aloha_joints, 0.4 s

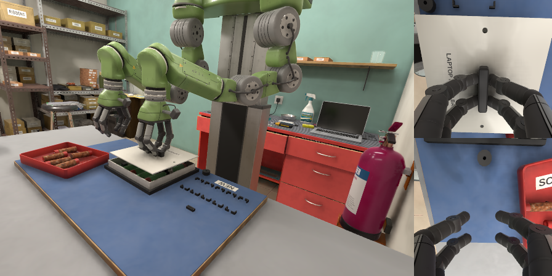R joints -1 -26 68 77 99 165 100, 433 -216 94, 1 -9 -100, 100 4 0, 36, tips 19 -26 146, 18 26 147, -18 26 146, -18 -26 146. L joints -27 -24 85 47 53 -139 -100, 435 18 85, 0 1 -100, 100 -1 0, 8, tips 18 12 145, 18 -12 146, -18 -12 145, -18 12 145. Torso joints 695. Base. Camera 837 487 314, -78 -55 -28, -59 80 9
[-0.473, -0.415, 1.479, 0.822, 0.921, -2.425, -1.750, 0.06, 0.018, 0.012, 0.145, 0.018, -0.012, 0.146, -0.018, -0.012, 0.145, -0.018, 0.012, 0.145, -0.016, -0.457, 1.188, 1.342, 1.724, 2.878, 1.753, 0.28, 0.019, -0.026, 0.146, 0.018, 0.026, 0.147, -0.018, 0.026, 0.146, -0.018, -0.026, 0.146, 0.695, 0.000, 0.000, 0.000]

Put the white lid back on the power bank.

[-0.489, -0.391, 1.421, 0.830, 0.885, -2.367, -1.774, 0.00, 0.018, -0.007, 0.136, 0.018, 0.017, 0.129, -0.018, 0.017, 0.129, -0.018, -0.017, 0.129, -0.015, -0.458, 1.188, 1.342, 1.725, 2.878, 1.753, 0.28, 0.019, -0.026, 0.146, 0.018, 0.026, 0.147, -0.018, 0.026, 0.146, -0.018, -0.026, 0.146, 0.695, 0.000, 0.000, 0.000]
